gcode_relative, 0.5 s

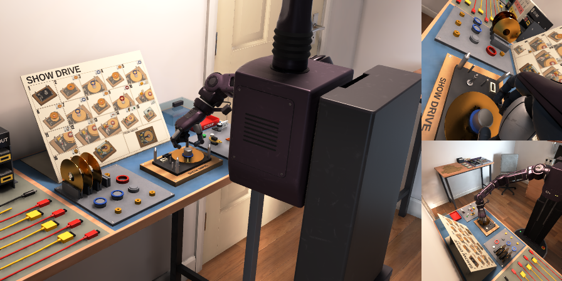R 516 -332 54, -4 2 -100, 51 86 0, 25, tips 13 14 91, 13 65 92, 5 37 63, -8 34 55, -18 33 49. Base. Camera -380 842 754, 52 -75 -41, -81 -59 6

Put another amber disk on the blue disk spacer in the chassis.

G91 G1 X-0.1 Y0.1 Z4.4 A0.0 B0.0 C0.0 S25.7
M100 (thumb) 0.0 -0.9 4.0
M100 (index) 0.1 3.3 4.5
M100 (middle) 0.0 -0.1 4.9
M100 (ring) 0.0 -0.1 1.1
M100 (little) 0.9 0.0 0.9
